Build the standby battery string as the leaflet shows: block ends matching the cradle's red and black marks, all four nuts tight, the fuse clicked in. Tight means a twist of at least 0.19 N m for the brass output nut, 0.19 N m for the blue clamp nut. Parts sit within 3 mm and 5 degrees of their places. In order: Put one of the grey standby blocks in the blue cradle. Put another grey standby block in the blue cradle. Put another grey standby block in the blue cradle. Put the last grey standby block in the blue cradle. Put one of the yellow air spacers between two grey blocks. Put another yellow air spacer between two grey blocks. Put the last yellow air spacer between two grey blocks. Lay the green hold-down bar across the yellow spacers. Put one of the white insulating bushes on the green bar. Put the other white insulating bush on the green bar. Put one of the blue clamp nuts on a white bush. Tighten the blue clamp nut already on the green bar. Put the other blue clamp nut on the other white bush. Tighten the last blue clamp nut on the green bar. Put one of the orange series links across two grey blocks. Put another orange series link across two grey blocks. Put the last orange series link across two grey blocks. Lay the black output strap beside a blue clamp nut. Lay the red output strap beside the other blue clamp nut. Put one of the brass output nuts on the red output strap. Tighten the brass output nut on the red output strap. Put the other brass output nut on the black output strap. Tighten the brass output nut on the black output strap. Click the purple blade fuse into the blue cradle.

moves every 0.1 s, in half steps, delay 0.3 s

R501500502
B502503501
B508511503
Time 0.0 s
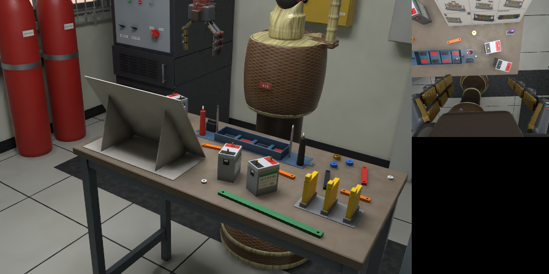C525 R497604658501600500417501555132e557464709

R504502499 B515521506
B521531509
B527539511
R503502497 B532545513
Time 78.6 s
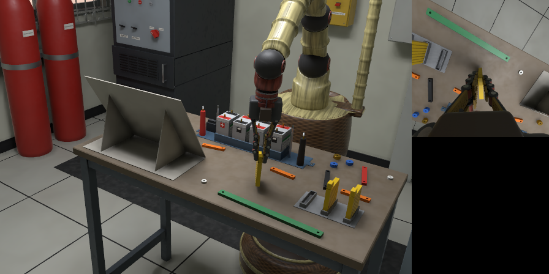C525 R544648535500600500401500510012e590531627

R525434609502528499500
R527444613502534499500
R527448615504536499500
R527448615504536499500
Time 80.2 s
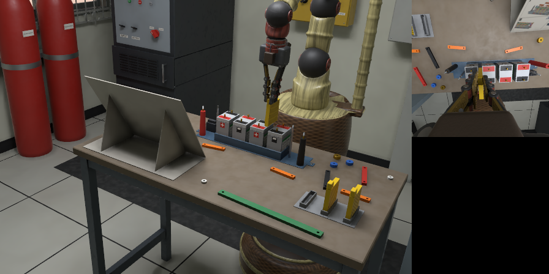C525 R558627596500600500418500557012e613509679

R502500501
R502500501
hold
hold
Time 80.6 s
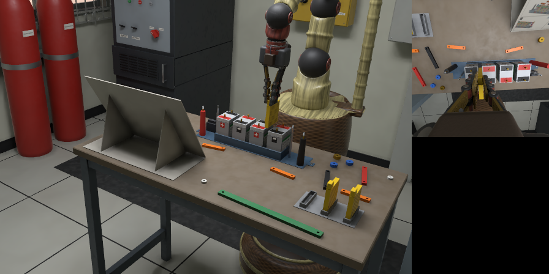C525 R558627596500600500418500557012e613510679

R502500501
R502502499499500498500
R501506498
R504510499
R504510501
R505510503
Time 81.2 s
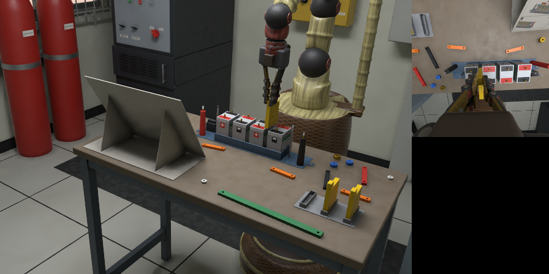C525 R558628595501600500417501556012e612510678

R503510503
R502510501
R502510501
R504510501
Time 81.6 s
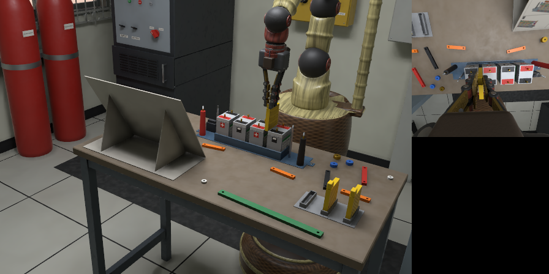C525 R558630595501600500418501557012e611510677

R504510501
R502510501
R502510501
R502510501
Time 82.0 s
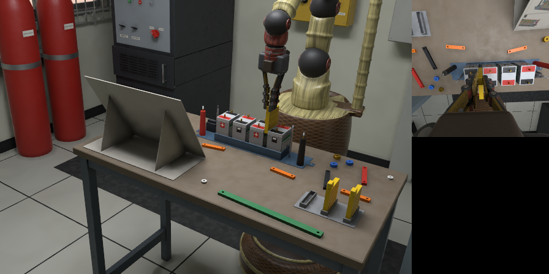C525 R558633595501600500418501557012e611510676

R504510501
R504510501
R502510501
R502510501
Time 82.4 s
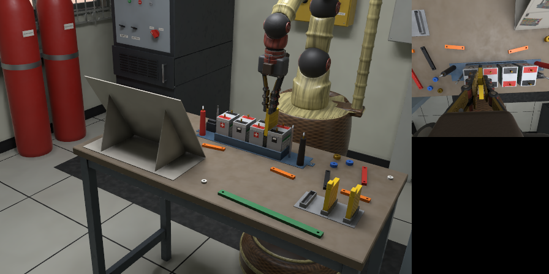C525 R558635595501600500418501557012e610511675

R502510501
R504510501
R505510503
R503510503
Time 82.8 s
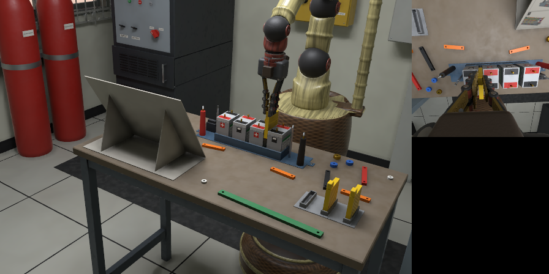C525 R558638595501600500418501557012e609511674

R502510501
R502510501
R504510501
R504510501
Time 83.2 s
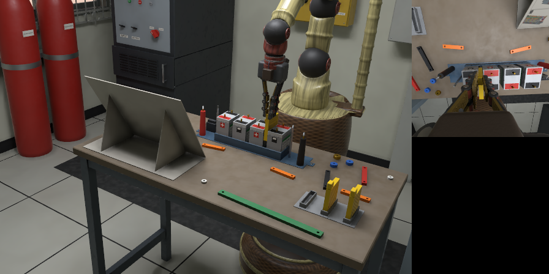C525 R558640595501600500418501557012e609512673

R502510501
R502510501
R502512501
R504512501500498500500
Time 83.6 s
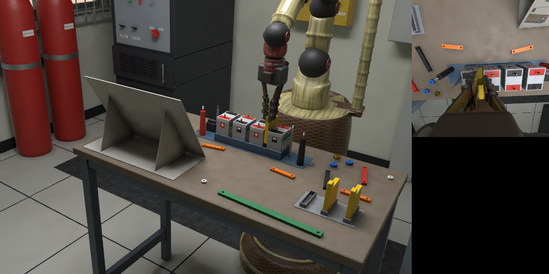C525 R558643595501600500418501557012e608512671

R505510503
R502510501
R502510501
R502510501
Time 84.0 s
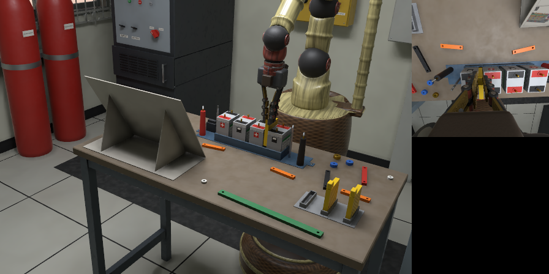C525 R558645595501600500417501556012e607512670

R502510501
R502510501
R504510501
R504510501
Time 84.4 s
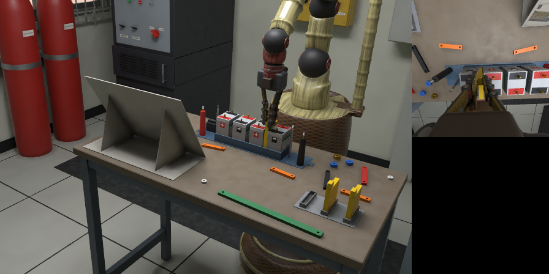C525 R558648595501600500417501556012e606513669

R502510501
R502510501
R502508501
hold
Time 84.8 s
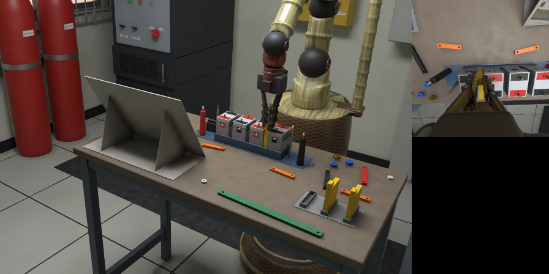C525 R558650595501600500417501556012e605514668

hold
R504500501500500500513
hold
hold
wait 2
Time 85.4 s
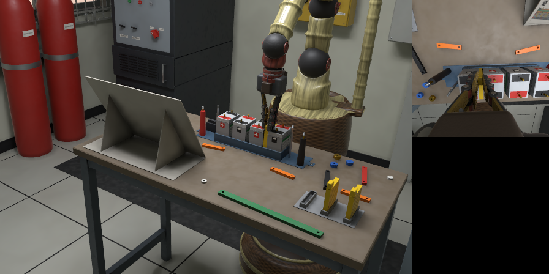C525 R558651595501600500417501556012e605514667

R503498503
hold
hold
hold
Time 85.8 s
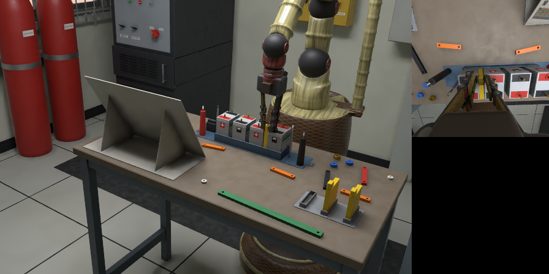C525 R558651595501600500417501556025e605514667

hold
R502488501
R504470499500500500508
R507446488501500502500
R513432472
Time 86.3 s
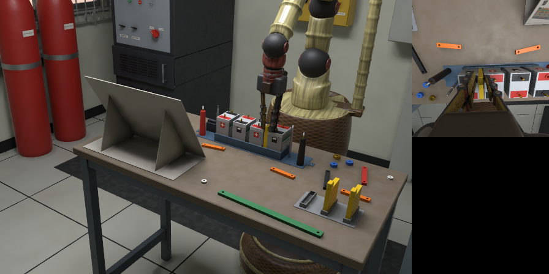C525 R558650595501600500417501556025e605514668

R524442437
R536464405501500502500
R542484389
R544492387
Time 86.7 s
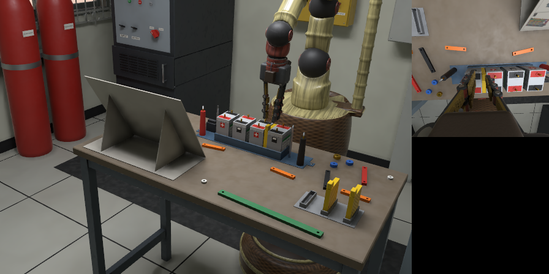C525 R561637588500600500417500556030e608512670

R544496388498500499500
R546496388
R546496388
R546498386
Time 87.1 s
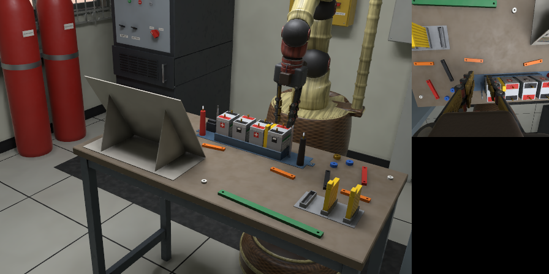C525 R569635563499600501417499556033e606515654

R544500387
R544498387
R544498388
R544500388
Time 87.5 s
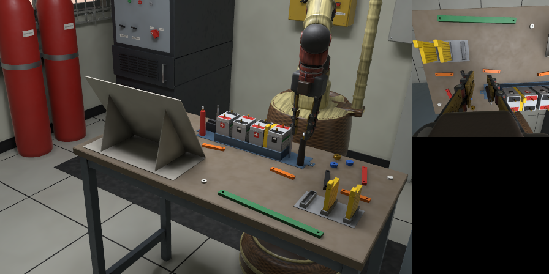C525 R578634539500600501417499556033e605522636

R543512393
R538526403
R525544433
R515556465
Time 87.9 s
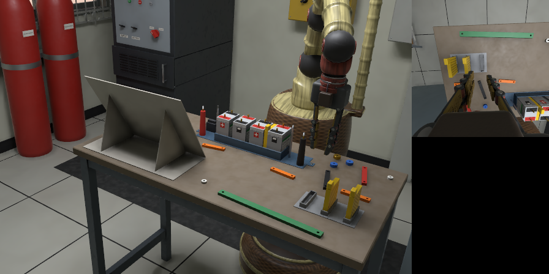C525 R587634514500600501417499556033e607533617

R508546490
R502530501
R501512504
hold
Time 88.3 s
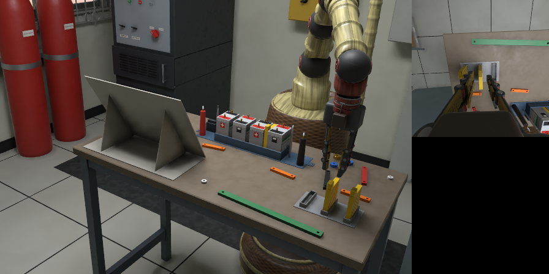C525 R591645504500600501417499556033e608542608

hold
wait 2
R497508505498502501500
R495516505
R497528503
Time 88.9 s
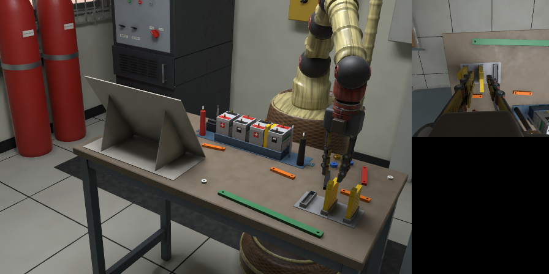C525 R591646504500600500417500556033e608542608

R501534502500500500467
R501530502
R501518502
hold
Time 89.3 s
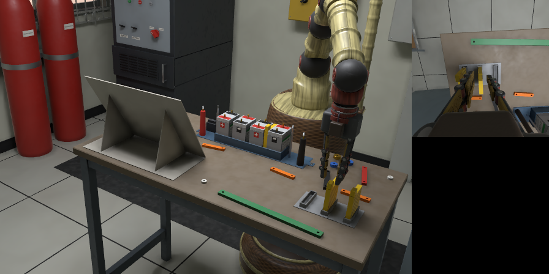C525 R590651504500600500417500556033e607544607

hold
hold
hold
hold
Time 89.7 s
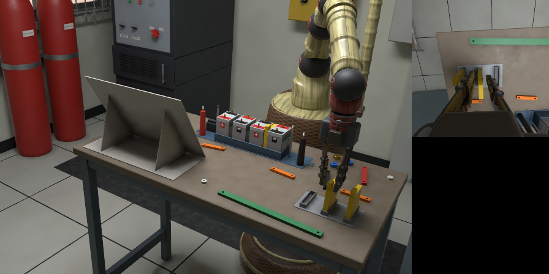C525 R590654504500600500417500556023e607544606

hold
hold
hold
hold
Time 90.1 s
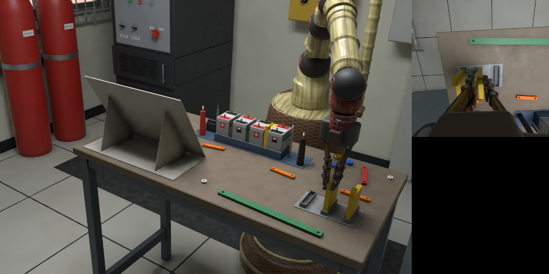C525 R590654504500600500417500556012e607545606

R501492504
R501482504
R501472504
R500464506
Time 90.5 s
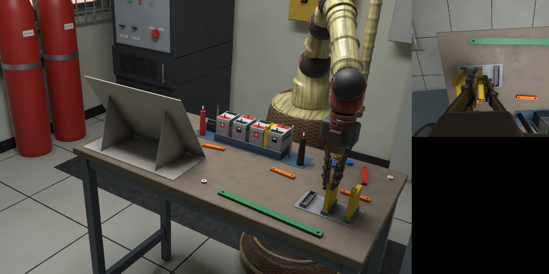C525 R590654504500600500417500556012e607544606

R491448519
R479436539
R462440566
R446454589
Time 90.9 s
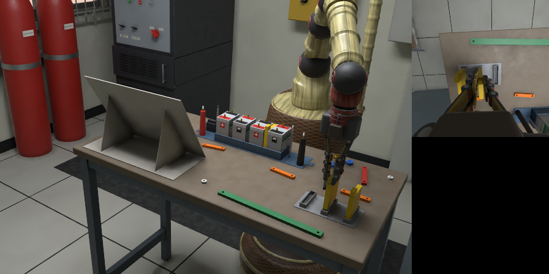C525 R589648505500600500417500556012e607541610

R434466599
R429474598
R427476597
R425478597504500501500
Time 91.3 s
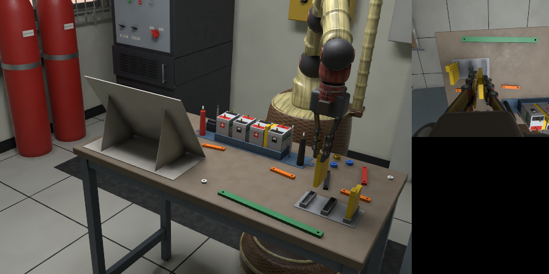C525 R580636520500600499417501556012e604528625

R425476597
R427476597
R429476598
R429476598
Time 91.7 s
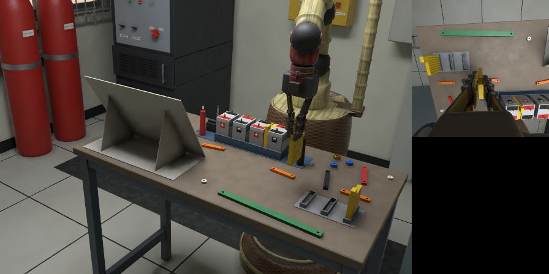C525 R564631541500600499417501556012e600521640

R432476599
R435476603
R442474607
R447474610
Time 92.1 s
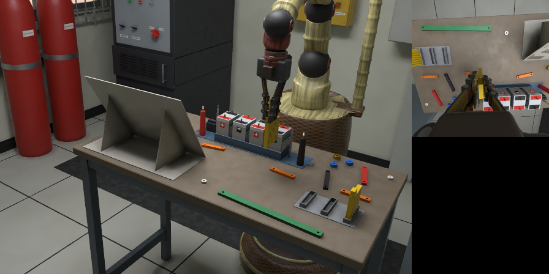C525 R548626562500600499417501556012e599516654

R454474612
R460476612
R469482614
R479490613
